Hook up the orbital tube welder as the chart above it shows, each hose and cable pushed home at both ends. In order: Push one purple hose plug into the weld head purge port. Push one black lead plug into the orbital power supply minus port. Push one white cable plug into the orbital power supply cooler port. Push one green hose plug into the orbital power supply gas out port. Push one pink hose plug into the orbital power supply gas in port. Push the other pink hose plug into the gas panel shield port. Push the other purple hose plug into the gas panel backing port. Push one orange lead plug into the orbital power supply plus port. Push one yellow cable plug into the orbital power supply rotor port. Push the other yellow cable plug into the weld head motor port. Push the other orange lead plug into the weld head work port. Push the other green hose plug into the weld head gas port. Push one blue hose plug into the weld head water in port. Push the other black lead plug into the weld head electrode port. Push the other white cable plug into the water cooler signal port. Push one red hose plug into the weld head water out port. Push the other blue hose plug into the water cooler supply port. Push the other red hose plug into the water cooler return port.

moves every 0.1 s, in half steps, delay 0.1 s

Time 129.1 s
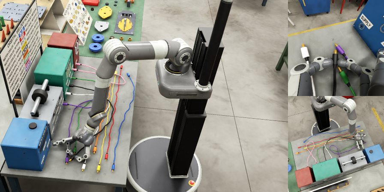C543 R436874517456575450416486553011t500480657i530620661m500514659r470621660e487727566

Ri500492506r500492506
R500506502i500492505r500492506
Ri500492505r500492506
Ri500492505
Ri500492505r500492506
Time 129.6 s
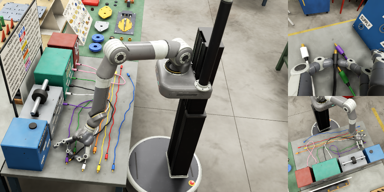C543 R436874517456575450416485553010t500480657i530608669m500514660r470616664e487727565

Ri500492505
hold
hold
Ri500508495r500506495
Ri500515490r500513489
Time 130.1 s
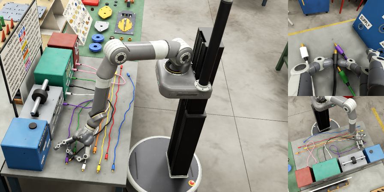C543 R436874517455575451417485553010t500480657i530599675m500514660r470615666e487727564

Ri500516490r500513488
Ri500515489m500473482r500509492
Ri500514489r500499501
Ri500511491r500495505
Rr500496504
